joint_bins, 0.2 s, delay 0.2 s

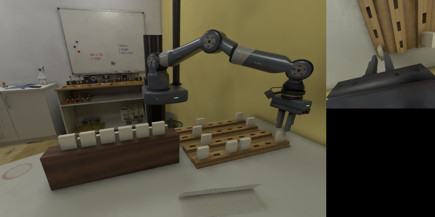R joints -38 81 24 0 75 -57, 588 419 87, -1 0 -100, -100 -9 1, 21. Torso joints 534. Base. Camera 1018 -149 359, -93 17 -32, 19 98 -3

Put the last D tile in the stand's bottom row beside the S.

128 134 127 128 123 128 49 128 128 128 128
